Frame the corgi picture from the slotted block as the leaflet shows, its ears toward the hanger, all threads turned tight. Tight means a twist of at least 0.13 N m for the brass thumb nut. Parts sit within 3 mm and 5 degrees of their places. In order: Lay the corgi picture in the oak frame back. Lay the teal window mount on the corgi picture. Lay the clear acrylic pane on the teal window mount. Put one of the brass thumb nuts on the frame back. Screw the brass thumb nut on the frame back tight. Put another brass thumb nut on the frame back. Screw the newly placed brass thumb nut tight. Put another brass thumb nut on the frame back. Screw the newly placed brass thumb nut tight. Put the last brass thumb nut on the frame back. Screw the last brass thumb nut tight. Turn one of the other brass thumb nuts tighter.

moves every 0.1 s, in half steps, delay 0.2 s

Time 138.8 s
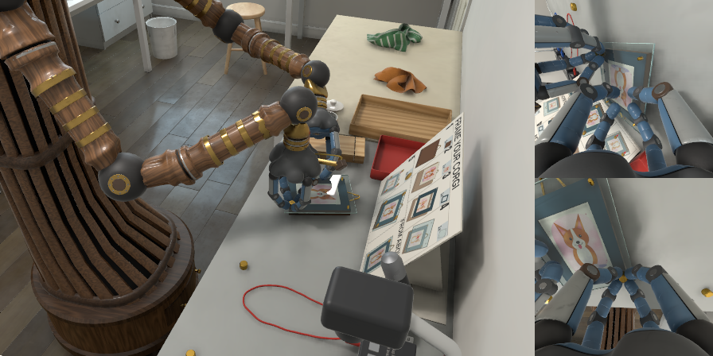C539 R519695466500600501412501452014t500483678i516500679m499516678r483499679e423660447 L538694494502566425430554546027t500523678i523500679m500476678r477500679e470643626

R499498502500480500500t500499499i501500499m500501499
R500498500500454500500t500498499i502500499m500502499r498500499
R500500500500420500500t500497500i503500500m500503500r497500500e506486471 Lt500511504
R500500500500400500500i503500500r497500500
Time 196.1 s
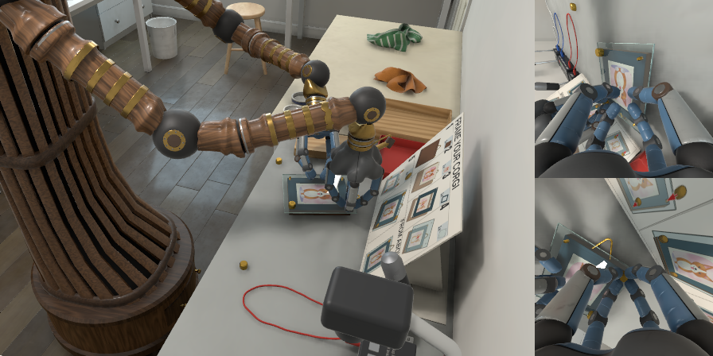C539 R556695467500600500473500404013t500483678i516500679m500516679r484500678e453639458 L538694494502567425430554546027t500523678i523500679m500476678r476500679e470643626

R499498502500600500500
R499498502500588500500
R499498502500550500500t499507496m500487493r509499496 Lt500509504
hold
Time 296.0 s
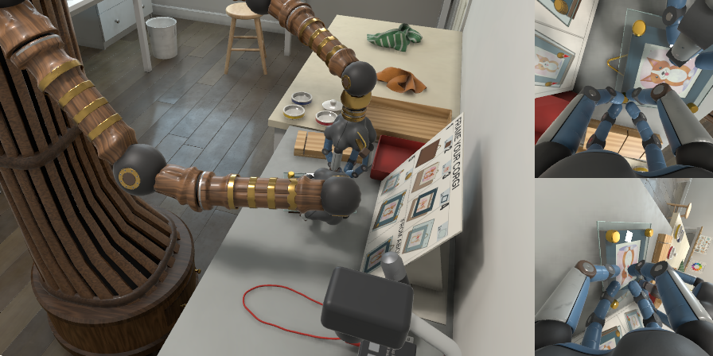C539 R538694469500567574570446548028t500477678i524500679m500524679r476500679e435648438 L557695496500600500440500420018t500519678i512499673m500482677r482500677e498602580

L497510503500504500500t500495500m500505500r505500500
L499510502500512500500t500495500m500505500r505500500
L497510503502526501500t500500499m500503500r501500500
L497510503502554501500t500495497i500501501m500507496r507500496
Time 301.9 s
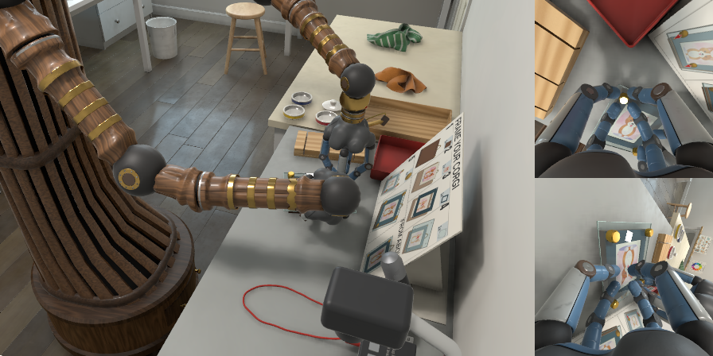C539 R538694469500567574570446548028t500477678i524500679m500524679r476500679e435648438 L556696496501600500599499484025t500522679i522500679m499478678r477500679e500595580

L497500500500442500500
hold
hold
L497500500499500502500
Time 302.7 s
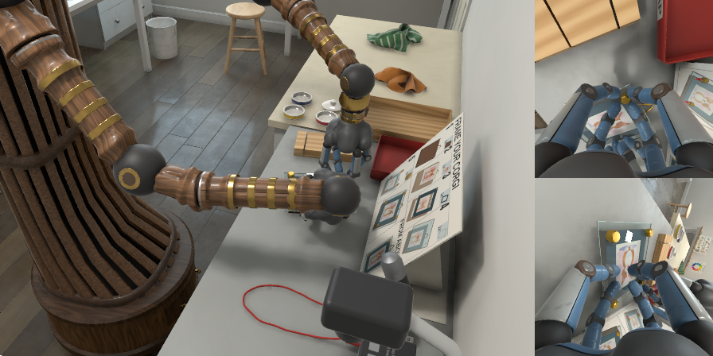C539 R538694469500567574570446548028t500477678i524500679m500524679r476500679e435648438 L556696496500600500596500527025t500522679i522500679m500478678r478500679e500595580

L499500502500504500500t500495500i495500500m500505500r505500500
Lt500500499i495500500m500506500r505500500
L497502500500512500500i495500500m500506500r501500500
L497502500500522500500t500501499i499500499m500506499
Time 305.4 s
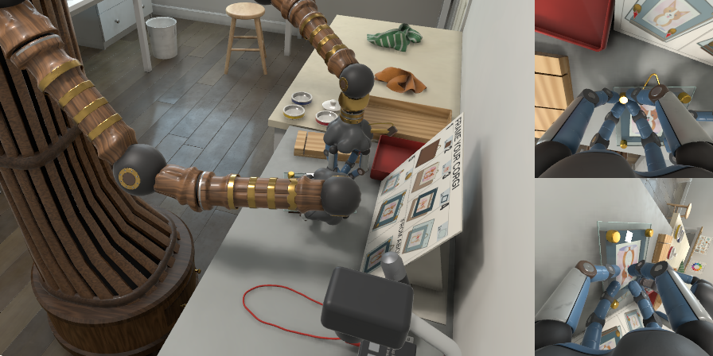C539 R538694469500567574570446548027t500477679i524500679m500524679r476500679e435648438 L556696496501600500568499427016t500520679i518492678m496484678r484504678e500595580

Lt500504501i502505501m503497501r497498501
Lr498498501
Lt500500499i499501500m501501500r501499500
Lt500494497i492501496m501508496r508499496
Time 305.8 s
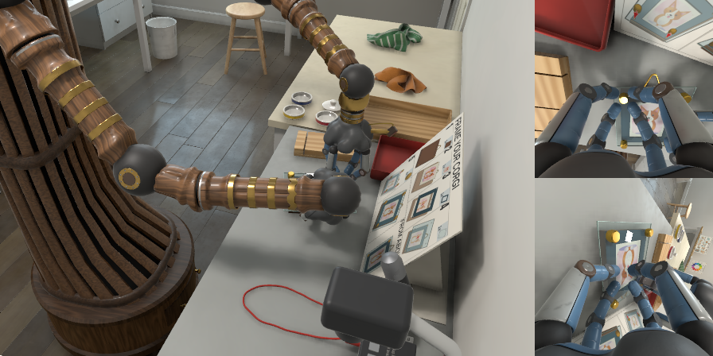C539 R538694469500567574570446548028t500477678i524500679m500524679r476500679e435648438 L556696496501600500568499427027t500524678i524499678m499478678r478501678e500595580

Lt500489496i487501493m501513493r514500493
Lt500488495i484500491m500516491r516500491
R493514505t500492504 L500496500t500494498i490500495m500508496r508500496
R493496505 L499476502t500501500i498501499m500499500r499500500
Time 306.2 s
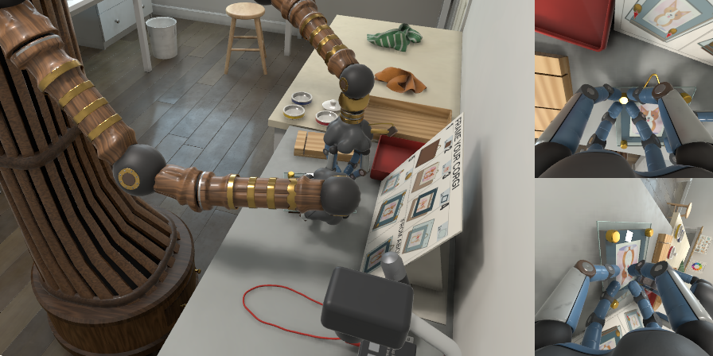C539 R538694469501567574570446548028t500477678i524500679m500524679r476500679e435648438 L556696496501600500568500427014t500519676i518500676m500485675r485500675e500595580

R493470502 L497452503t500502501i500501500m501498501r498500501e508472506
R482444490r482491505 L487428516i501500500m501497501r498500501e513460529
R469424478t500502498i502500500m500502500r488494502 L472420529i501500501e514458550
R458426466t500499497i508500500m500507500r503507497 L459428544t500505501i506500502m500493502r493500502e511464566
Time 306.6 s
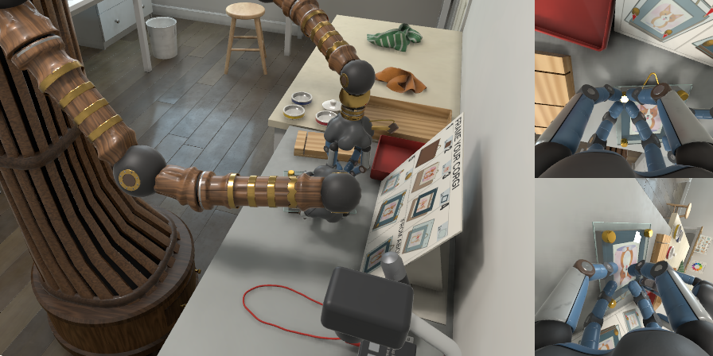C539 R537689469500567574570447548035t500469682i524500679m500524679r462491684e434649437 L556690496501600500568499427016t500520677i517500676m500484675r484500676e502589584

R452438461t500493498i513500500m500513500r504510495e477498461 L454440550t500516502i517500503m500482503r482500503e508470566
R453452462t500487499i516500500m500516500r499509495e473490447 L457454547t500522501i524500502m500475502r475500502e503476557
R461458463t500487499i514500500m500514500r494505497e476484444 L463462539t500518501i520500501m500479502r479500501
R469466472e482484452 L469468532i512500500
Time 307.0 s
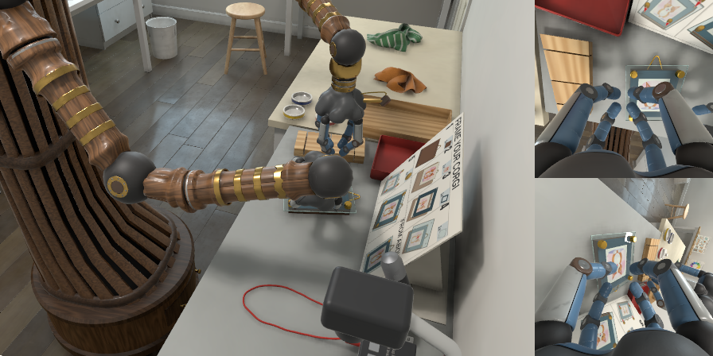C539 R530676462500567574570447548043t500468679i530500679m500530679r461495682e429650433 L549676504502600500568498427031t500527678i524500678m500476677r476500678e504582597

R474474479t500497500r497501500e486484460 L474476525m500495500
R483484489e495486475 L485486516
hold
R499500502
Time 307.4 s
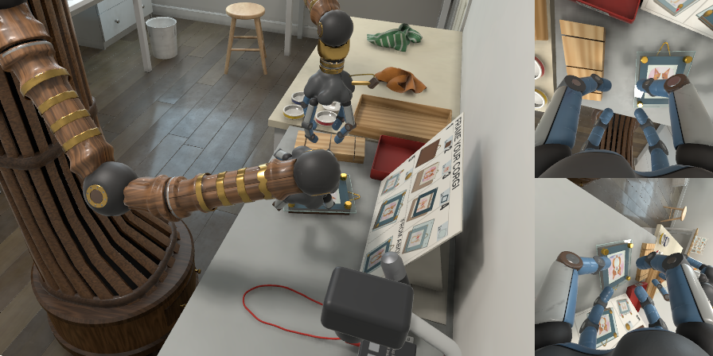C539 R523669456500567574570447548069t500455678i544500679m500544679r456500679e423649423 L542669511502600500568499427069t500544679i544500679m500456679r456500679e504578607

hold
hold
hold
hold
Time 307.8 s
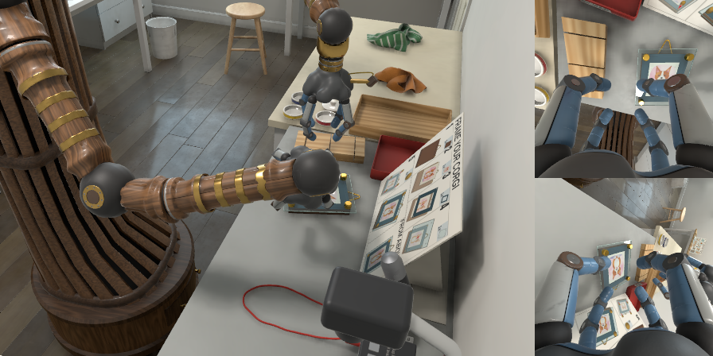C539 R522668455500567574570447548069t500455679i544500679m500544679r456500679e423648422 L541669511501600500568500427069t500545679i544500679m500456679r455500679e504577607

hold
hold
hold
hold
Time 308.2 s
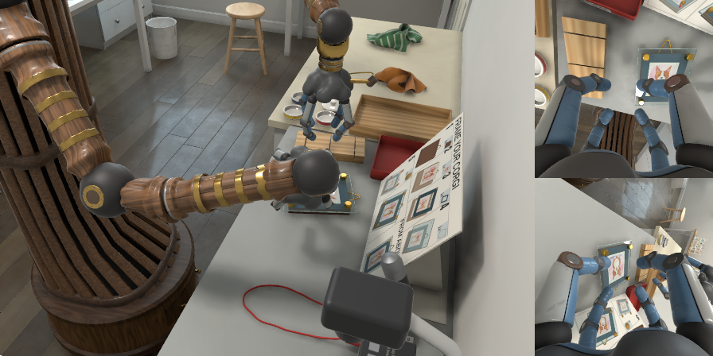C539 R522668455500567574570447548069t500455679i544500679m500544679r456500679e423648422 L541669511501600500568500427069t500545679i544500679m500456679r455500679e504577607

hold
hold
hold
hold
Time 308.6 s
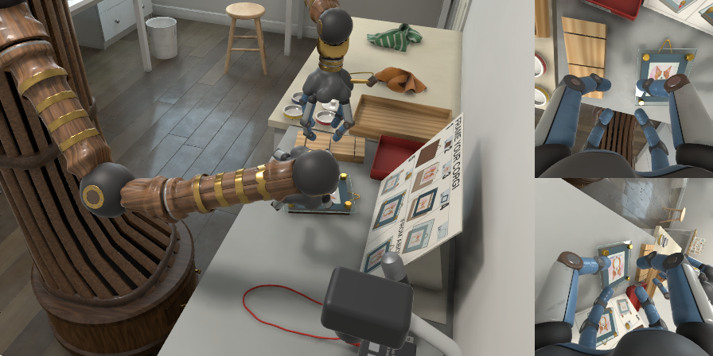C539 R522668455500567574570447548069t500455679i544500679m500544679r456500679e423648422 L541669511501600500568500427069t500545679i544500679m500456679r455500679e504577607

done
